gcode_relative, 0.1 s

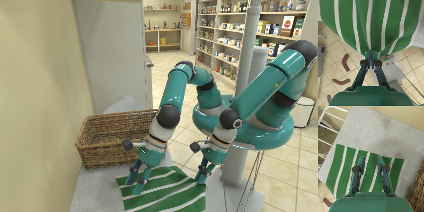R 763 -119 963, 56 -18 -81, -31 -95 0, 33. L 581 21 912, 34 -22 -91, -54 -84 0, 2. Camera 1051 191 1426, -73 -53 -43, -58 82 -3

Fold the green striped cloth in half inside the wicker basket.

T1 G91 G1 X1.0 Y1.1 Z-1.8
